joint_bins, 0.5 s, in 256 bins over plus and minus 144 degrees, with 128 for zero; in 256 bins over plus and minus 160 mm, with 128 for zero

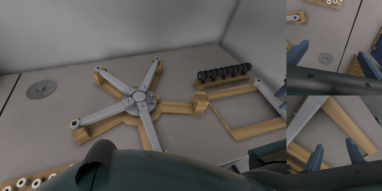R joints 96 104 -103 90 -91 83 109, 281 -621 125, 0 1 -100, -84 54 0, 51. L joints -10 128 26 93 129 -99 18, 386 388 424, 0 0 -100, 0 100 0, 110. Torso joints 403. Base. Head -15 49. Camera 104 -20 528, 63 -17 -76, -26 -97 0

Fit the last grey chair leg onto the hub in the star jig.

127 123 122 108 134 123 155 118 128 128 128 128 128 128 128 255 127 128 128 128 128 128
